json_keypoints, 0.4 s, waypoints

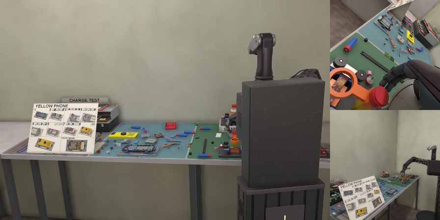R 486 -20 101, 0 0 -100, 40 92 0, 35, tips 12 16 104, 20 63 105, 5 63 105, -8 33 55, -17 33 50. Base. Camera -1104 437 669, 96 -6 -26, -8 -100 -5
{"arm": {"points": [485.5, -20.3, 220.7, 475.0, -45.3, 100.7, 496.8, 4.7, 100.8], "thumb": [12.5, 15.7, 104.2], "index": [20.0, 62.7, 105.0], "middle": [5.4, 63.0, 104.9], "ring": [-8.0, 33.4, 55.2], "little": [-17.5, 32.9, 49.8]}, "base": [0.0, 0.0, 0.000]}

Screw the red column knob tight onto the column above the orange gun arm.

{"arm": {"points": [485.1, -19.2, 220.2, 476.6, -38.9, 100.2, 494.3, 0.6, 100.3], "thumb": [12.5, 19.5, 104.2], "index": [20.0, 55.9, 105.1], "middle": [5.4, 56.2, 104.9], "ring": [-8.1, 33.3, 55.1], "little": [-17.3, 32.9, 49.9]}}
